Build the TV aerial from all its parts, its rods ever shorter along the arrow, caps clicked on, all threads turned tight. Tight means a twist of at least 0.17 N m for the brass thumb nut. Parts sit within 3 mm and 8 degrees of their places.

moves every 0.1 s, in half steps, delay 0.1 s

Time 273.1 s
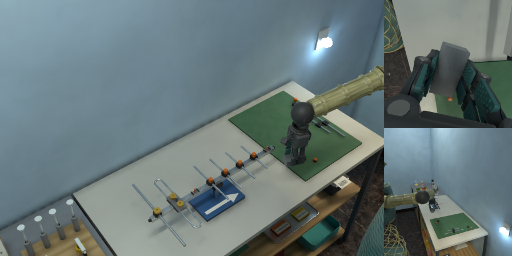C542 R598829563500600500476500597039e711740595

R413454462500530500500e408460494
R413460462500530500500
R411464462499528502500
R409466461501528502500e408466481
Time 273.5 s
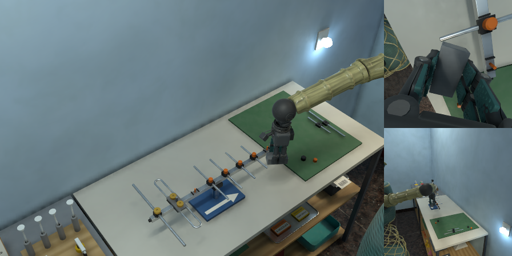C542 R579820555501600500499500600039e689731592

R407468460501530502500e406472479
R407474460499530502500e407476475
R407478460499530502500e407474469
R407482460499528502500e408480467
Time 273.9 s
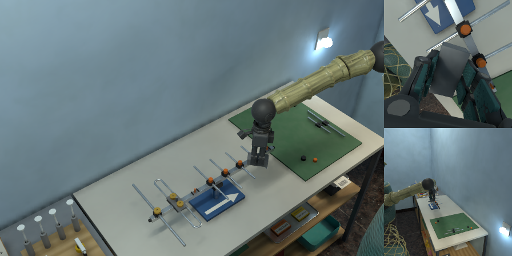C542 R558814546500600500522500598039e668725587

R405484460499528502500e406484464
R405490460500530500500e405488460
R405494460502530501500e407492456
R405498460501530502500e409496455
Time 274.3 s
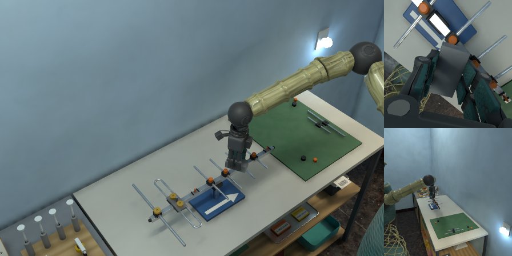C542 R537811537501600500543500590039e646722577

R404498459501530502500e412502453
R405498460499528502500
R405500460499528502500
R405500460501530502500e417508442
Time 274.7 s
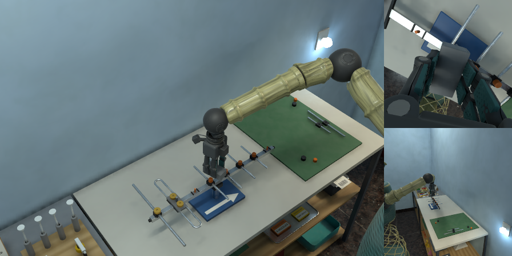C542 R516811528501600500563500578039e626722566

R407500462501530502500e419516443
R411500463499526502500e425518443
R431500472499520502500e443512452
R454500480501514502500e462508466
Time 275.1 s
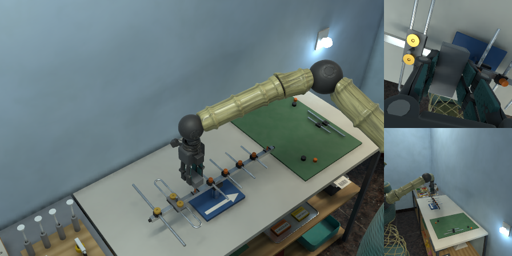C542 R497812520501600500577500564039e610726553

R479498494501508502500
R496498501
hold
hold
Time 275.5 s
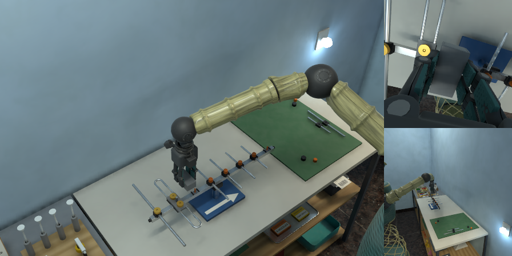C542 R494811519500600500579500561039e608726551

hold
hold
hold
R502500501
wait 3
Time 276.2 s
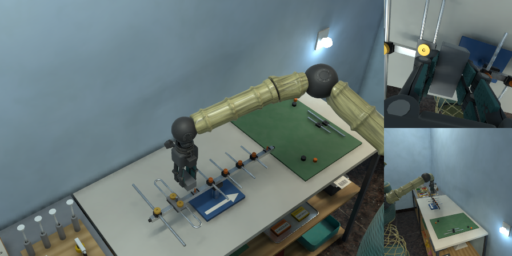C542 R494811519500600500579500561039e608726551

R488504484
R477508466
R468514453e464514467
R466518451e462520466
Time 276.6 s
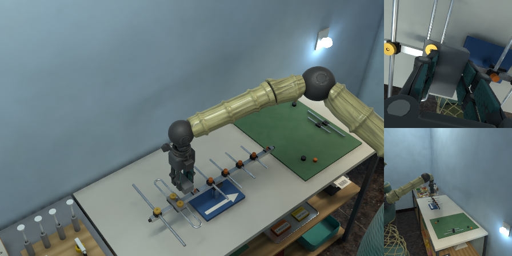C542 R490813513500600500579500561039e603728547

R476522462e470520475
R487524480
R496518493
R499514498500500500500
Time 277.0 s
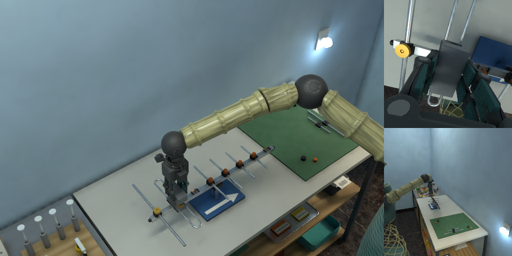C542 R486818507500600500579500561039e598731543

R501514498
R501518498
R500520500
R500522500
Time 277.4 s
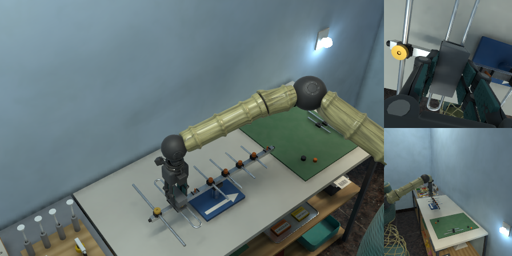C542 R486822507500600500579500561039e598733543

R500526500
R500530500e496518505
R500520500
hold
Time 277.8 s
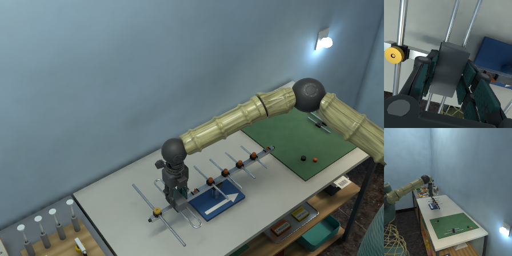C542 R486825507500600500579500561039e597735543

R500506500
R500496500
R500494500
hold
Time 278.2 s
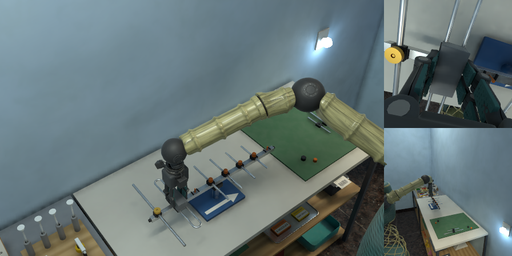C542 R486825507500600500579500561039e597734543

hold
R500494500500500500514
hold
hold
hold
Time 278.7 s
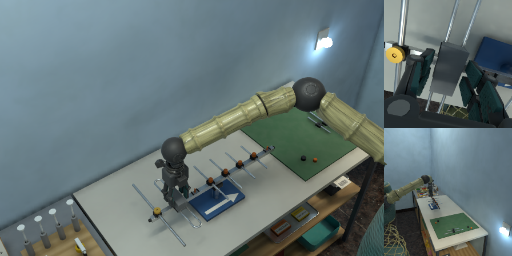C542 R486824507500600500579500561053e597734543

R500490500
R500468500
R515450506499498498500e516478509
R538444519495498494500e531476528
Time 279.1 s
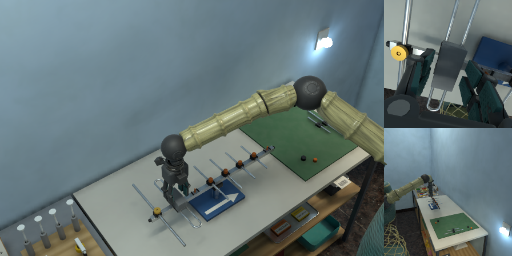C542 R488818508501600500579500562053e599731544

R562456539492498491500e549478548
R579478550489496488500e557488560
R588496555489496486500e562498566
R590502555489496486500e564502565
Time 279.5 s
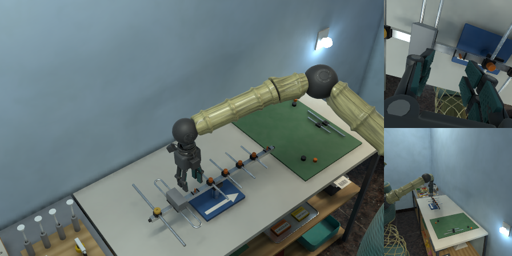C542 R503812518508599493577498564053e612728556

R593500554489496486500e567504563
R593500554489494486500e568504559
R592500556487494486483e567506555
R590502555487496486500e568508551
